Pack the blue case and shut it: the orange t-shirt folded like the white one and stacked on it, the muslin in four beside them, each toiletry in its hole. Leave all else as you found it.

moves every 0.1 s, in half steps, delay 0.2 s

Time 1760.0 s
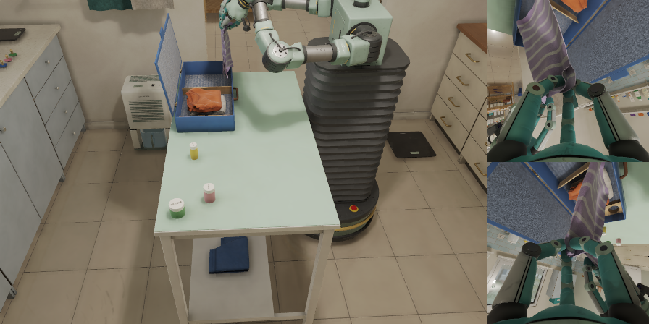C542 R474662671448576462551492414003t500491645i510506645m493502644e525667739 L475663647443574536455509411000t500505648i509493649m494497648e529661574

R469498528500502500500 L469498528501498503500
R467498527 L469498528
R467496527499504502500 L467496527500500504500
R467496527 L467496527
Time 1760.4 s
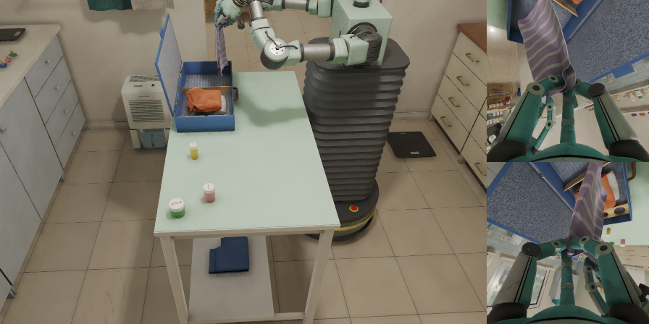C542 R468663676448576462549491413003t500491645i510506645m493502644e525667739 L470663652443574536455508411000t500505648i509493649m494497648e527662581

R465498525501504503500 L465498525500500504500
R463498526501504503500 L464498524500498504500
R462500523502504501500 L462500523500498507500
R461502525501504503500 L460502522500498507500
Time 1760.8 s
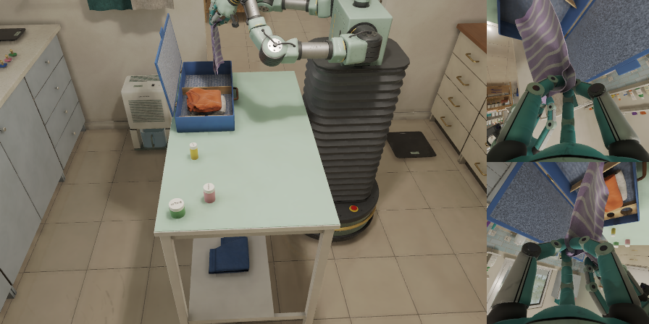C542 R462663681446576463548491413003t500491645i510506645m493502644e525668739 L463663657441573536455507411000t500505648i509493649m494497648e526662587

R459502524501504503500e493510477 L460504522500498507500
R459504524501506503500 L460504522500498507500
R458506521 L460504522500498507500
R460506520501506503500 L460506520500498507500
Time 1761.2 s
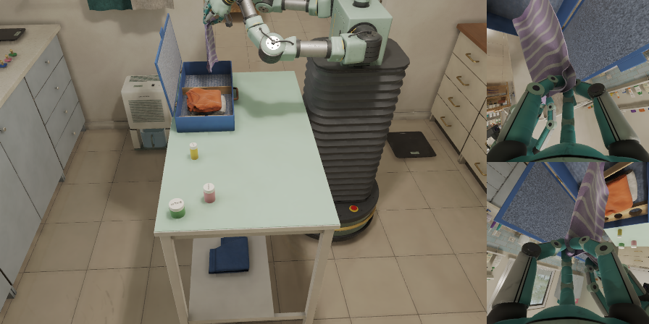C542 R455663685445576464546492412003t500491645i510506645m493502644e525669738 L456663661439571535456506411000t500505648i509492649m494497648e525662594

R462506519 L461506518500498507500
R463506517501504503500 L463508517
R467508515501504503500 L467508515500500507500
R469508511501504503500 L469508511500500507500
